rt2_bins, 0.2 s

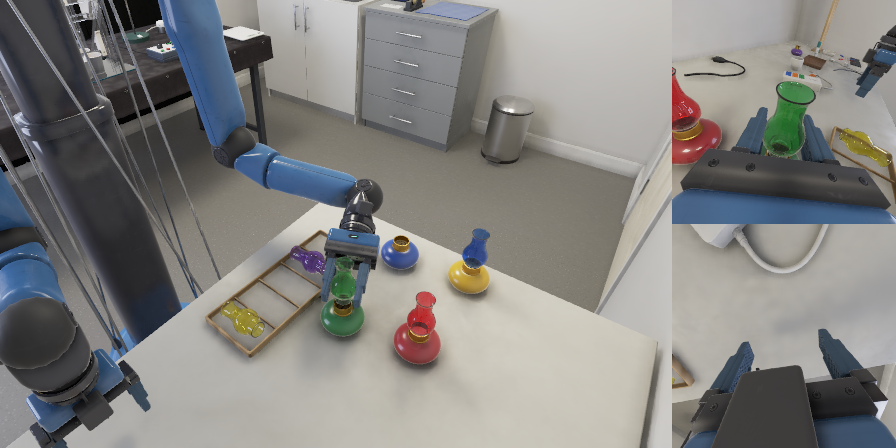R 415 -259 53, 0 0 -100, 0 -100 0, 94. L 535 114 94, 44 -86 -26, -89 -46 0, 46. Base. Camera 839 -258 654, -50 59 -64, 76 65 0

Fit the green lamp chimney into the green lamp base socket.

0 128 128 128 128 128 128 0 128 128 127 128 128 127 156 128 128 128
